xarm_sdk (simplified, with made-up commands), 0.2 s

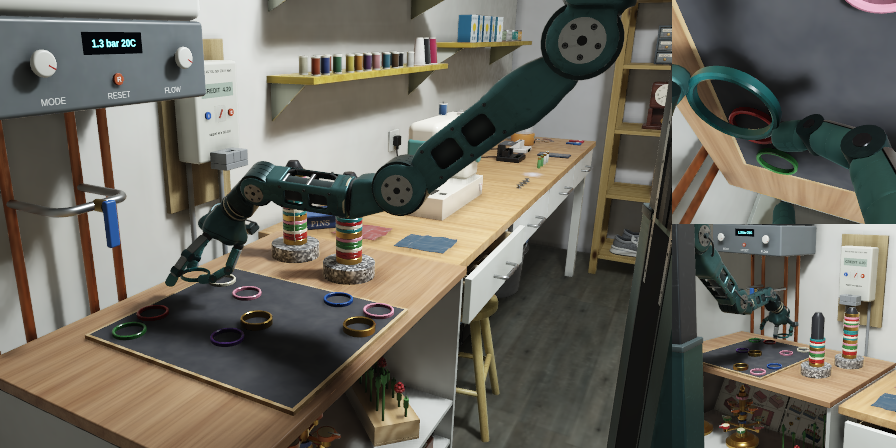R 727 -61 67, 38 22 -90, -64 76 -8, 87, tips 0 -71 152, 0 0 145, -73 42 153. Base. Camera 224 960 523, 21 -93 -30, -98 -22 0
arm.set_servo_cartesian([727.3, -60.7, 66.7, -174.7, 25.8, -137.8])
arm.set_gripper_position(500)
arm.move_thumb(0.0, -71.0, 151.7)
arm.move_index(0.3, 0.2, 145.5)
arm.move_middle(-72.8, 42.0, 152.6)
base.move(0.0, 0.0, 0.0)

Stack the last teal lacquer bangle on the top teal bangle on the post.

arm.set_servo_cartesian([695.3, -86.6, 97.5, -176.9, 25.7, -140.7])
arm.set_gripper_position(415)
arm.move_thumb(0.0, -52.2, 153.6)
arm.move_index(-8.7, -5.2, 138.0)
arm.move_middle(-72.7, 42.0, 152.6)
base.move(-0.1, 0.0, 0.0)
